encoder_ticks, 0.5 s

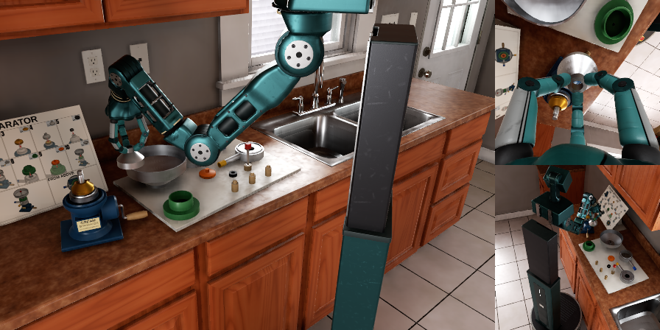R joints -9 37 105 -32 -110 -150, 563 17 237, -1 0 -100, -75 66 0, 22, tips 0 -20 151, 17 10 151, -15 9 150. Torso joints 804. Base. Camera -73 959 752, 26 -85 -46, -96 -29 1
1949,2467,3247,1686,792,346,22,0,-20,151,17,10,151,-15,9,150,804,0,0,2048

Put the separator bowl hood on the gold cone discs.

1838,2666,2921,1653,863,482,7,0,9,133,-18,-11,123,17,-10,124,804,0,0,2048
